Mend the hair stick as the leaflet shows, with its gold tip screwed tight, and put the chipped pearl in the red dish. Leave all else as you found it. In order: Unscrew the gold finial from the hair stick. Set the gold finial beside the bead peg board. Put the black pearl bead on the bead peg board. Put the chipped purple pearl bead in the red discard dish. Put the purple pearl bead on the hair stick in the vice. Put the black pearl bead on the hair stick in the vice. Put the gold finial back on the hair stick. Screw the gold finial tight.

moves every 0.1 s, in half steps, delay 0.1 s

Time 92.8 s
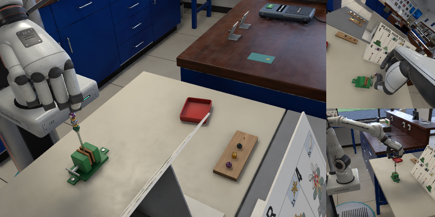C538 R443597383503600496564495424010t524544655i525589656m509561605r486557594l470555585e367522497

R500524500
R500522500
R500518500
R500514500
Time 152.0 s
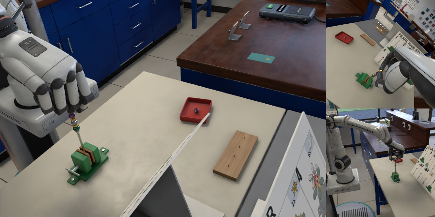C538 R443600382500600502589501454000t525551654i526580656m509562592r486558582l469559574e374520487

R497498503497550501500
R497498501497550501500
R497498501497548501500m500501499r500502499
R497498503497546501500
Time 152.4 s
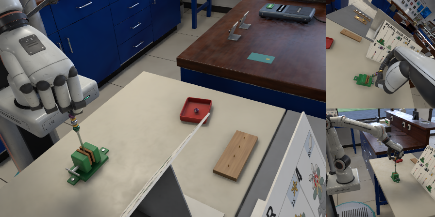C538 R443600383500600501565501424000t524551654i526580656m509563590r486560580l469559573e369521494

R497498501497546501500
R497498501499546502500
R497498501499550502500
R499500502499554502500
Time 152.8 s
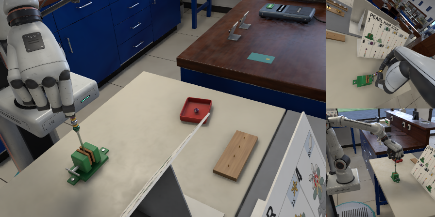C538 R443600383500600501535500406000t524551654i526580656m509564589r486561579l469559572e366521495

R499498502499556502500
R497498501499562502500
R497500503499578502500
R499498504501594503500
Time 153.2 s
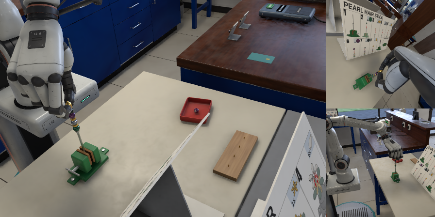C538 R442599383501600500492500400000t525551654i526580656m509564589r486561579l469559572e367520489

R501498503501602503500
R501500503501602503500
R501500503504602501500
R499500502504598501500
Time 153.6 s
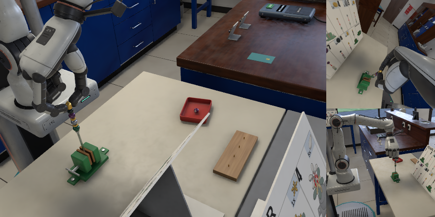C538 R443599384501600498427499432000t524550655i526580656m509564589r486561579l469559572e382520475

R500500500504582501500
R500500500504562501500
R498500499506532502500
hold
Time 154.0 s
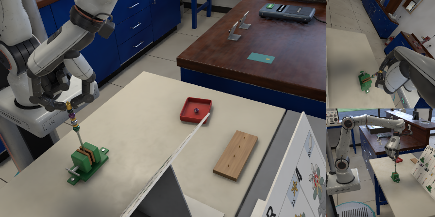C538 R443599384500600498401500487000t524550655i526579656m509564589r486561579l469559572e397523462

hold
R497498501t502505498
Rt501502499i500498499
R498498499501500498500t500499500i500501500
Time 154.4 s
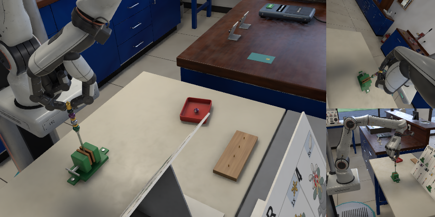C538 R443600385499600499400499491000t524550654i526579656m509564589r486561579l469559572e399524460

hold
Rt500498500i500502500
Rt500498500i500502500
Rt500496500i499504500
hold
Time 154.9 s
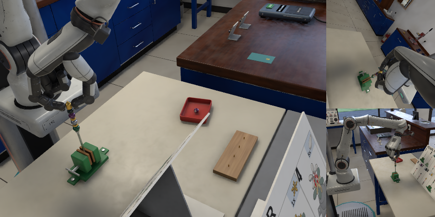C538 R443599384500600500400500491004t523548655i526582656m509564589r486561579l469559572e399524460

Rt501500500i499503500m500498507r500500504l500499502
Ri500502500m500499508r500496508l501497508
Rm500499508r500498505l500498505
R497500501500480500500m500499509r500498508l501497505
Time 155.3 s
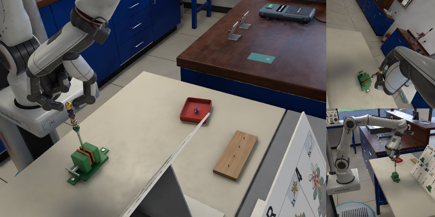C538 R443599384500600500400500491007t524546655i525586657m509563595r486560584l469558575e399524460

R496500501500454500500r500499507l501498504
R496498501500430500500m500499505
R496496501501410498500m499500503l501500503
R496496501501396498500r500500501
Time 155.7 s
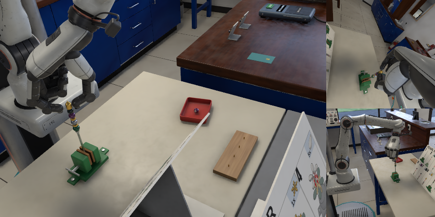C538 R443600384499600500408500462006t524547655i525586657m509561603r486557592l470555582e393522466

R496496499499396497500l500501502
R498498499499396497500
R498498499499400497500
R498498499497412495500
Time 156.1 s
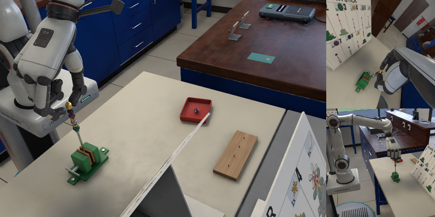C538 R442600384498600502469501405006t524547655i525587657m508561605r486557593l470555584e371520485

R498496499497428495500
R500496500497440495500
R501498498497444495500
R499498497499450497500
